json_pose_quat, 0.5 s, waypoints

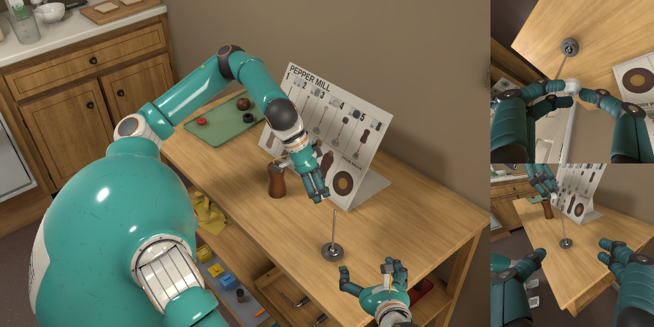R 470 -319 158, 25 89 -37, 96 -27 0, 80, tips 0 -49 146, 12 48 147, -12 48 147. L 481 -94 178, 31 -31 -90, 41 89 -17, 12, tips 0 18 130, 12 -17 133, -12 -5 128. Base. Camera 92 -820 960, 21 74 -64, 94 -33 -8
{"right": {"position": [0.470, -0.319, 0.158], "rotation": [0.339, -0.661, -0.498, -0.447], "gripper": 0.080, "thumb": [0.000, -0.049, 0.146], "index": [0.012, 0.048, 0.147], "middle": [-0.012, 0.048, 0.147]}, "left": {"position": [0.481, -0.094, 0.178], "rotation": [0.189, 0.192, 0.955, -0.125], "gripper": 0.012, "thumb": [0.000, 0.018, 0.130], "index": [0.012, -0.017, 0.133], "middle": [-0.012, -0.005, 0.128]}, "base": [0.000, 0.000, 0.000]}

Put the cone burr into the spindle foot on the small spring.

{"right": {"thumb": [0.000, -0.049, 0.145]}, "left": {"position": [0.496, -0.144, 0.175], "rotation": [0.191, 0.197, 0.953, -0.129], "gripper": 0.001, "thumb": [0.000, 0.014, 0.128], "index": [0.012, -0.007, 0.128], "middle": [-0.012, -0.007, 0.129]}}
